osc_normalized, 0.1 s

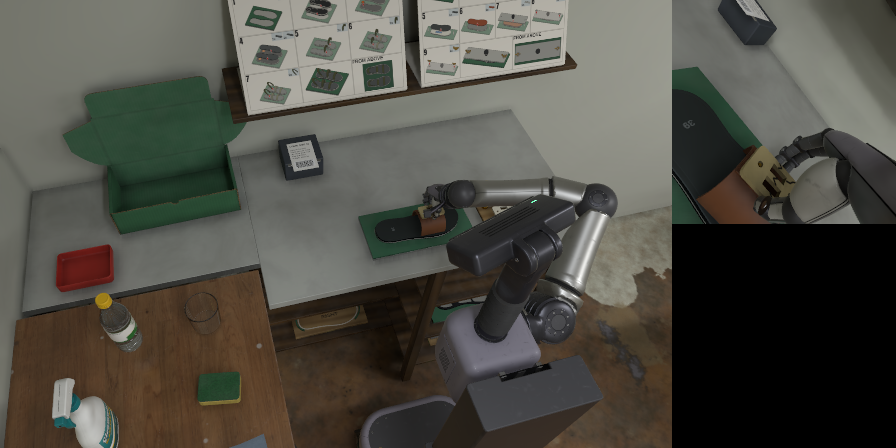R 492 -72 89, 0 0 -100, 100 1 0, 34, tips 13 16 105, 20 62 105, 6 62 105, -8 34 51. Base. Camera -339 448 1274, 57 -17 -80, -26 -97 2

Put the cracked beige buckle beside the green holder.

[-0.003, -0.018, 0.049, 0.000, 0.000, 0.000, 0.54, 0.000, 0.000, 0.000, 0.000, 0.000, 0.000, 0.000, 0.000, 0.000, 0.000, 0.000, 0.000, 0.000, 0.000, 0.000]
